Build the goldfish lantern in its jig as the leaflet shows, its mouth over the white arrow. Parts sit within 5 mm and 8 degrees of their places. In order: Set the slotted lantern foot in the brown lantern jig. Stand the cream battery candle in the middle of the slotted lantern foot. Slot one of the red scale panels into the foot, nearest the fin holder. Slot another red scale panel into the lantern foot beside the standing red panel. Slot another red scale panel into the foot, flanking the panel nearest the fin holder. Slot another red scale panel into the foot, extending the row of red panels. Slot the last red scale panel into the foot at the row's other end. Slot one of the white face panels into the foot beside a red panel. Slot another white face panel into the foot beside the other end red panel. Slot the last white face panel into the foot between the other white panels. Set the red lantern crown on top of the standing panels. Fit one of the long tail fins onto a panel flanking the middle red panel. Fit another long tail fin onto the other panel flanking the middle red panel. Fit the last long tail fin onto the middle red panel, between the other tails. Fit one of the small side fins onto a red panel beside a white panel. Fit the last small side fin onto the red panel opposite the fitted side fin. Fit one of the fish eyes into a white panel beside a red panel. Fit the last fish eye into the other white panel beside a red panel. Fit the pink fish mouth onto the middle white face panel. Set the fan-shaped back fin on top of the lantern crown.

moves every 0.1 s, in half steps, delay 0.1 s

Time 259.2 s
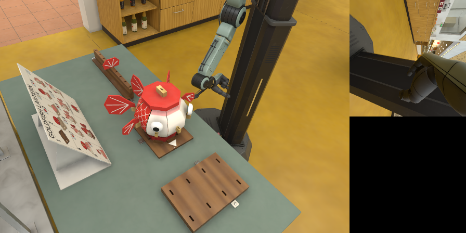C547 R590726512581558493508501600034t519520649i520593650m508553589r487548580e577623529

hold
hold
R500502500
R500508500e500508500
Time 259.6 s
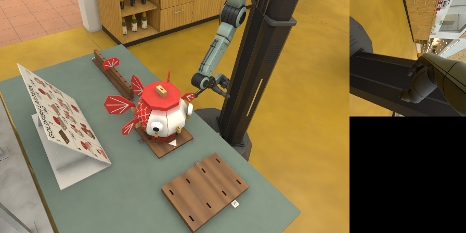C547 R590726512581559493509500600034t519520649i520593650m508553589r487548580e577623529

R500514500e502516501
R500520500e502522501
R500528500e500528500
R500534500e500536500
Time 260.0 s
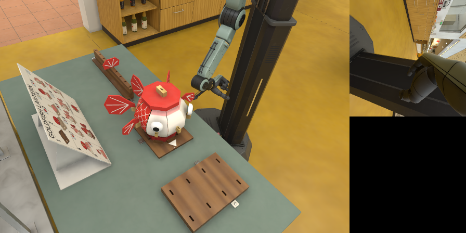C547 R590730512581559493509500600034t519520649i520593650m508553589r487548580e577626529

R500540500e500540500
R500546500e498542496
R500552500e493542491
R500548500e496542495
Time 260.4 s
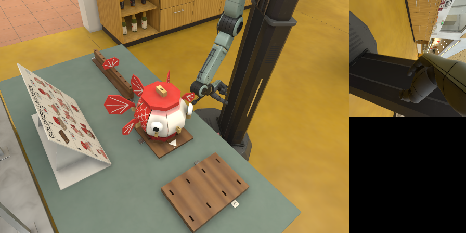C547 R590740512581559493509500600034t519520649i520593650m508553589r487548580e576634528

R500542500e498542499
R500540500e502540501
R500540500e500540500
R500540500e500540500
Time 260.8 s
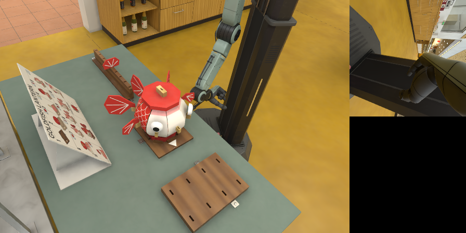C547 R590751512581559493509500600034t519520649i520593650m508553589r487548580e575646527

R498538499e502540501
R498540499e500540500
R500540500e502540501
R500542500e500540500
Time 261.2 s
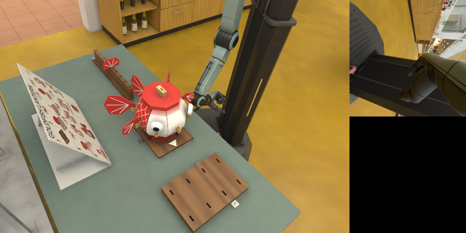C547 R590760512581559493509500600034t519520649i520593650m508553589r487548580e575655527

R500540500e502540501
R500538500e502540504
R500540500e502540501
R500542500e500540500
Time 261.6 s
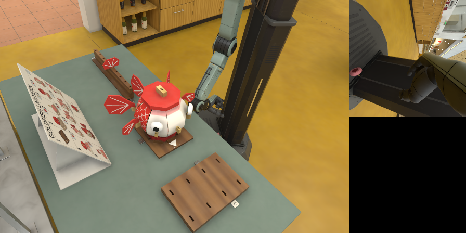C547 R590769512581559493509500600034t519520649i520593650m508553589r487548580e576664527

R500540500e502540501
R500540500e500540500
R500540500e500540500
R500540500e502540501
